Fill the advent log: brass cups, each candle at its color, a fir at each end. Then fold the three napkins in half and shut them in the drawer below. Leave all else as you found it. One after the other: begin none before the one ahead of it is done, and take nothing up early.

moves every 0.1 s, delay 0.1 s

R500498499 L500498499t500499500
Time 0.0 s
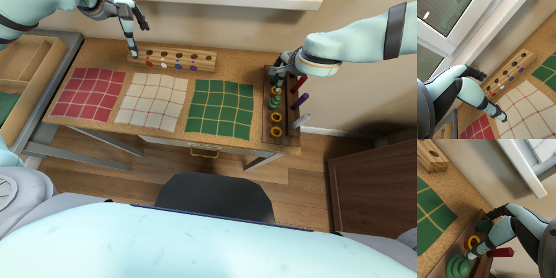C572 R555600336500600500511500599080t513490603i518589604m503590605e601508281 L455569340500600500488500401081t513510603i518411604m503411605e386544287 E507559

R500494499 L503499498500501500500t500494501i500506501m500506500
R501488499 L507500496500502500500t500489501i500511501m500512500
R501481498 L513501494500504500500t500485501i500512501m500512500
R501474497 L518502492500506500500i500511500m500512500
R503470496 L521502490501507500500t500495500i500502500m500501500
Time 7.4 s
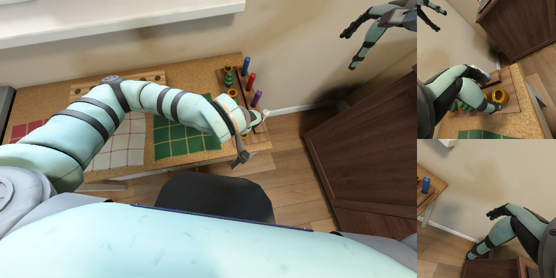C572 R584568329500600500511500599080t513490603i518589604m503590605e624505247 L528606292500600500420500440053t512493605i518428606m504428605e441579305 E507559

L499513499
L499511499
L499508499
L499505499
L499502499
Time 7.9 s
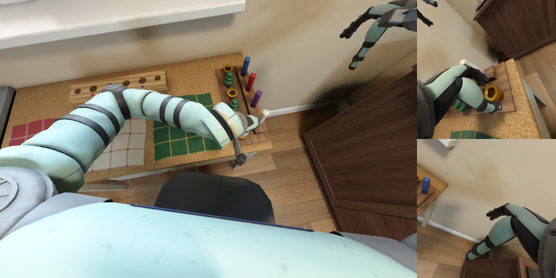C572 R584568329500600500511500599080t513490603i518589604m503590605e624505247 L528613292500600500420500440053t512493605i518428606m504428605e440583302 E507559

L499500499
hold
hold
Lt500496500i500504500m500505500
hold
Lt500496500m500505500
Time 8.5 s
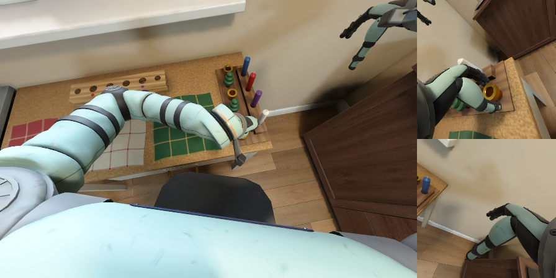C572 R584568329500600500511500599080t513490603i518589604m503590605e624505247 L528614292500600500420500440050t513492605i518430606m504430605e439584302 E507559

Lt500496500i500504500m500505500
Lt500496500i500505500m500505500
Lt500496500m500505500
Lt500496500i500506500m500505500
Lt500496500i500506500m500505500
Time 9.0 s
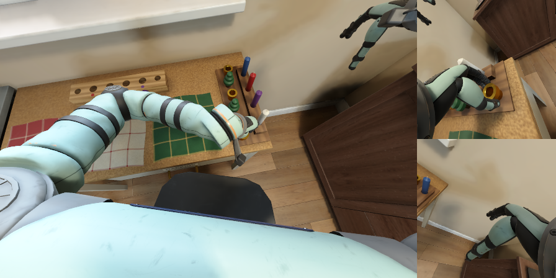C572 R584568329500600500511500599080t513490603i518589604m503590605e624505247 L528614292500600500420500440037t513486605i518436606m504438605e439584302 E507559

Lt500496500i500506500m500505500
Lt500499500i500507500m500505500
Lt500496499i500504499m500501499
Lt501488498i500507498m500502499
Lt502479495i500510496m500504498
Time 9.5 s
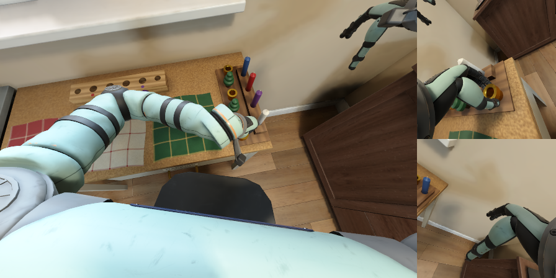C572 R584568329500600500511500599080t513490603i518589604m503590605e624505247 L528614292500600500420500440031t513486605i518442606m504442605e439583302 E507559

Lt502479495i499512496m500505498
Lt502479495i499514496m500507498
Lt501480495
hold
hold
